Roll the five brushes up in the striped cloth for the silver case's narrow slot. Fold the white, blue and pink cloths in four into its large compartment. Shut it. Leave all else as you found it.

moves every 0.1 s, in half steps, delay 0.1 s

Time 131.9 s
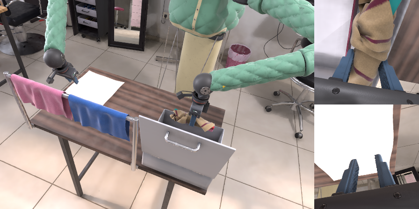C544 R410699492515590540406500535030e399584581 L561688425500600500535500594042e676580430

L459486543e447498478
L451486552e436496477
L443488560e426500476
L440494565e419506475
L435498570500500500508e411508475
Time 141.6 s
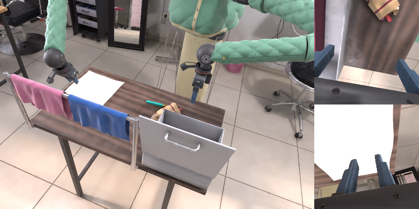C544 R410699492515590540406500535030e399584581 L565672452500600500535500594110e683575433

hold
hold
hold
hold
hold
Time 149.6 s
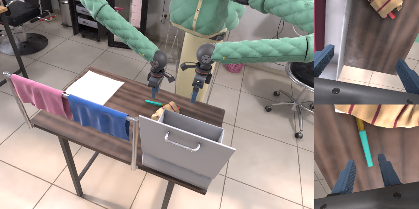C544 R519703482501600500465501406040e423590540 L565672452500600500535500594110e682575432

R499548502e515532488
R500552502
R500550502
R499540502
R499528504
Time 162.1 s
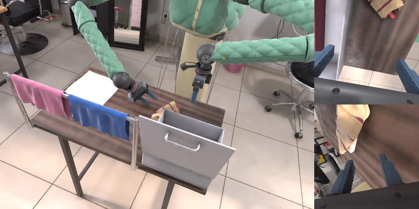C544 R517712478577564504436577497045e411618568 L565672452500600500535500594110e682575432

R502500500500520498500
R502498500498522499500
R501498498497524497500
R503500497499526496500
R505500497499526496500e498502507
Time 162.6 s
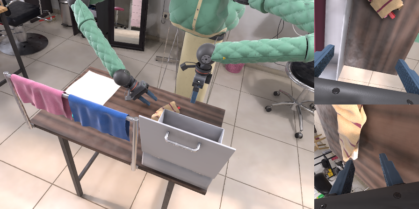C544 R518712477577563489438578508045e408619573 L565672452500600500535500594110e682575432

R503500497500526498500
R503500495500526498500
R505500495498526499500
R505498495497526497500
R507498496499526496500
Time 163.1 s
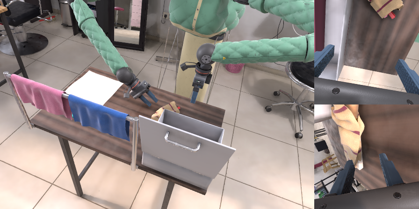C544 R519713475574561472443579520045e407616574 L565672452500600500535500594110e682575432

R507500494500526498500
R509500494498524499500
R511498493498524499500
R511498495500526498500
R511498493500524498500
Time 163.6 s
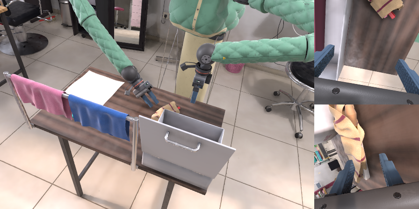C544 R521714473566558453452581533045e409604564 L565672452500600500535500594110e682575432

R511500493500522498500
R518500489500514498500
R524498481
R529500476
R530498472
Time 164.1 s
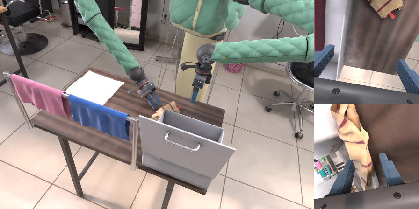C544 R525714470560557444459582540045e417594549 L565672452500600500535500594110e682575432

R525498477
R519498485
R511498495
hold
hold
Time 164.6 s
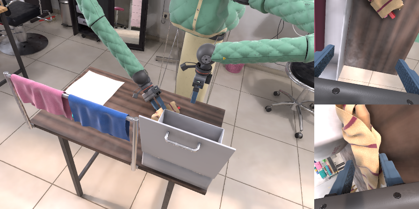C544 R530715464560557444459582540045e422593542 L565672452500600500535500594110e682575432

R499496502
hold
hold
hold
hold
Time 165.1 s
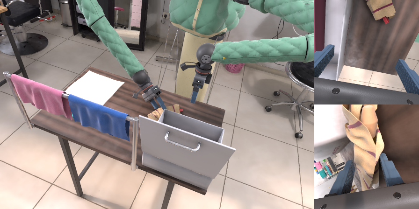C544 R530715464560557444459582540045e422593542 L565672452500600500535500594110e682575432

hold
hold
hold
hold
hold
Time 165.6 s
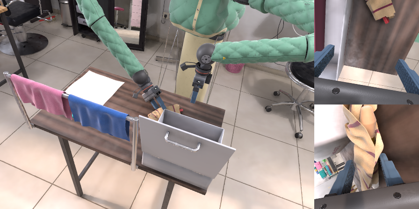C544 R530715464560557444458582540045e422593542 L565672452500600500535500594110e682575432

hold
R501498504500500500495
R499496504
R499496504500500500495
hold
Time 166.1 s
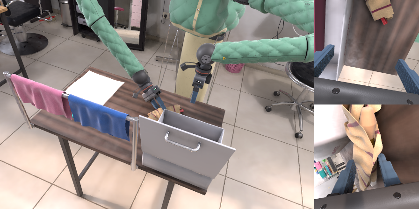C544 R530715464559557444458582540036e422593542 L565672452500600500535500594110e682575432

R499498504498500500495
hold
R497496505500500500495
hold
R499496504500500500495
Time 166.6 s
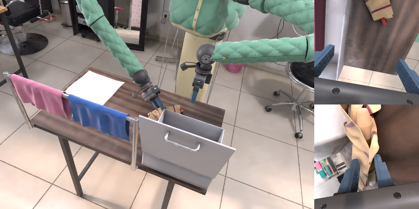C544 R530715465559557444458582539026e422593542 L565672452500600500535500594110e682575432

R499498504
R499496504500500500495
R499496504
R499496504500500500495
R497498505
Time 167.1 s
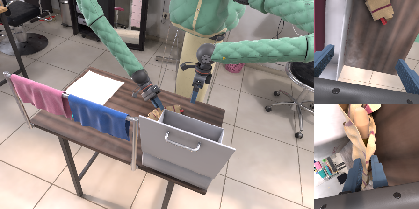C544 R529715465559558444458582540011e421593542 L565672452500600500535500594110e682575432

R497496505498500500497
hold
R499496504500500500497
hold
R499498502
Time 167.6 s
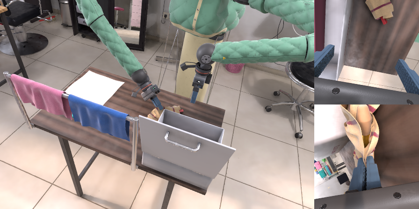C544 R529714465559557444458582539003e421593543 L565672452500600500535500594110e682575432

hold
hold
hold
hold
R492496510500496500500
R482496517500492502500
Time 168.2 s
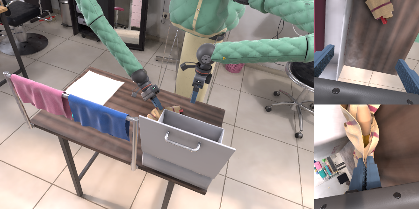C544 R529714466560557444458582539003e421593543 L565672452500600500535500594110e682575432

R471496524501488504500
R467494525503486503500
R464496528503484503500
R462496528503480503500
R461496526503476503500
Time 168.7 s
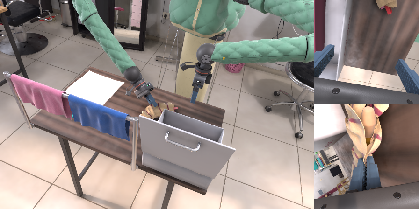C544 R520714471564560453451580536003e412597556 L565672452500600500535500594110e682575432

R458496523501474504500e470598607
R459496519500474502500
R463496516500474502500
R464498511500472502500
R465496507500472502500
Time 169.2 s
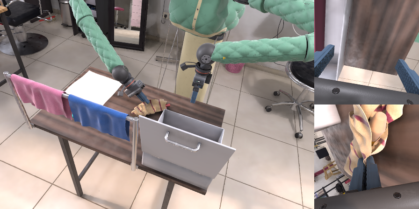C544 R509714476571563470442578524003e405615579 L565672452500600500535500594110e682575432

R469498506500472500500
R469498506500472500500
R466498505500470502500e510512483
R468496502501472504500e510500473
R467496500501472504500e511502470
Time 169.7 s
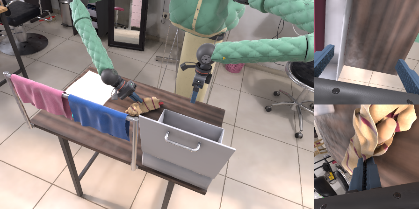C544 R501714477576564488437577510003e405621582 L565672452500600500535500594110e682575432

R467498498499472504500e514502465
R466498496499472504500
R465496492499472504500
R465498490500472506500
R466498488500472506500
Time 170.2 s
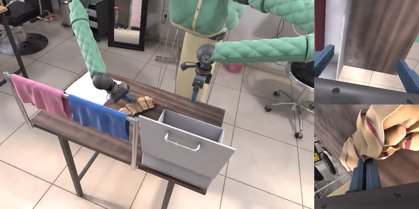C544 R491714475574567508434575492003e407619576 L565672452500600500535500594110e682575432

R465498486499472504500
R465498484499470504500e527496444
R464498482500470506500
R466496480498472507500
R465496478496472507497
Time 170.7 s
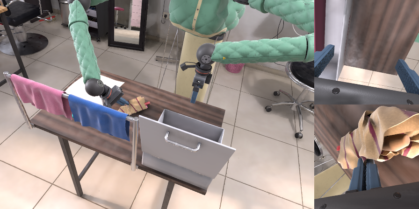C544 R482714470567570526435572474003e412617565 L565672452500600500535500594110e682575432

R465496476496474507500
R469496475496476507500e533494444
R470496473496478507505e534494446
R472496472496478507500e536494445
R475498475496480507500
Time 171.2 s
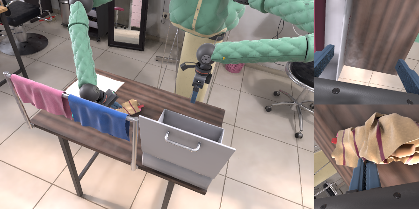C544 R474714463556574537439567458003e418614554 L565672452500600500535500594110e682575432

R478496477495482505500
R480496478495486505500
R483494482497488505500
R485494483497490505500
R488496486499490502500
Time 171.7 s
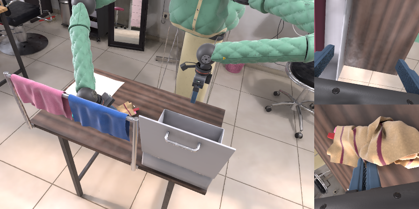C544 R468713456547578542442563448003e423612546 L565672452500600500535500594110e682575432

R492496492499492502500
R495498497
R498496500498498500500
R499498502
hold
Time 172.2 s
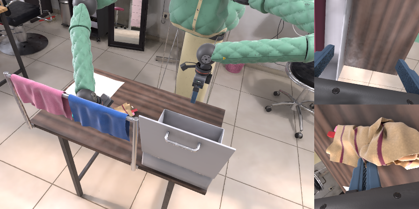C544 R467713454544579543444562445003e425612543 L565672452500600500535500594110e682575432

hold
hold
R501494504499502502500
R501492504497506505500
R501492504497510505500
R501490504495512505500
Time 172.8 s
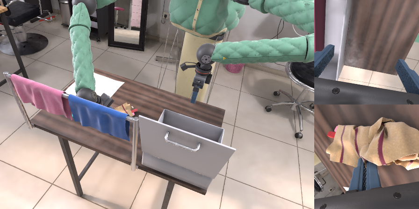C544 R467713454543580542441560446003e424611544 L565672452500600500535500594110e682575432

R501488504496514507500e497492503
R501486504494516508500e493486504
R501486504494518510500
R499486504492520510500
R500484502493522512500
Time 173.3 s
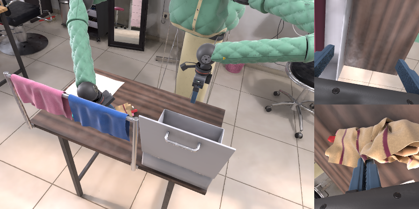C544 R467711455543585532430553452003e419607549 L565672452500600500535500594110e682575432

R499484502493524512500
R500482502493524512500
R499482502493524512500
R499482502493524512500e493478504
R498482500493522512500
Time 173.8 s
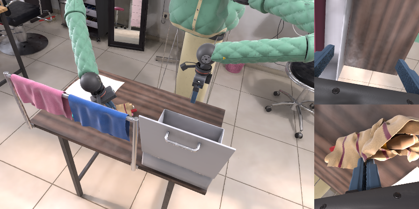C544 R467707455538591518416542466003e414600555 L565672452500600500535500594110e682575432

R498482500495524512500
R498482500497524511500
R498482500499524511500
R500482500499524513500
R502482500499526513500e507476486
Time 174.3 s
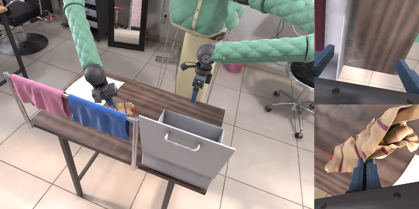C544 R467703454531595507407532484003e411593557 L565672452500600500535500594110e682575432

R502484500501526512500e510478481
R502484500501526510500e511480479
R504484501501524510500
R504482499501524510500
R504482499501526512500
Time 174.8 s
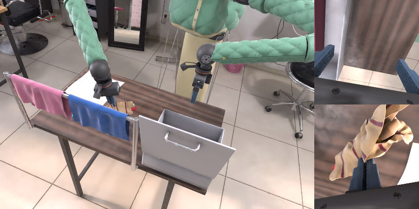C544 R467700453522598501403522506003e411584555 L565672452500600500535500594110e682575432

R502482500501526512500
R504478499501526512500
R504480501501524510500e516480475
R504478499501526510500e518476475
R504476499501526510500 Le488498495
